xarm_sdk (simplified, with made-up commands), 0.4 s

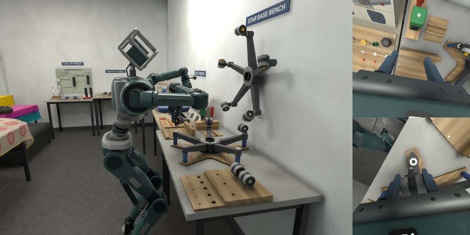R 286 -21 175, 1 0 -100, 64 77 0, 50. L 475 323 275, 28 0 -96, 0 -100 0, 64. Base. Camera 29 -1299 500, 19 95 -23, 98 -20 0
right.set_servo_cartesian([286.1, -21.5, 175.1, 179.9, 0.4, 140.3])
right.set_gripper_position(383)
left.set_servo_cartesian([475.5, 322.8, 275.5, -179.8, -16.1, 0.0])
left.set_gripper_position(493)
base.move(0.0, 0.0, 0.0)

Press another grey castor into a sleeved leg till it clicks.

right.set_servo_cartesian([284.1, -7.1, 162.3, 179.6, 0.1, 143.6])
right.set_gripper_position(309)
left.set_servo_cartesian([475.5, 322.5, 275.9, -179.9, -16.1, 0.0])
